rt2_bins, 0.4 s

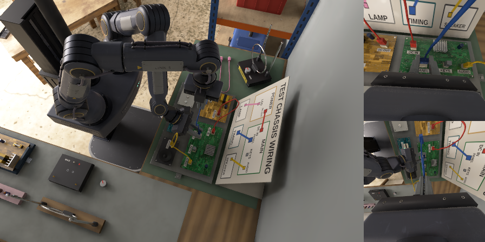R 529 -100 308, 0 -7 -100, 100 -1 0, 2. L 527 -93 55, 75 -1 -66, -1 -100 0, 22. Base. Camera 615 -510 1029, -16 41 -90, 95 31 -3

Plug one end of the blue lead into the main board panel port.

0 128 128 128 128 128 128 255 128 128 121 128 129 128 255 128 128 128
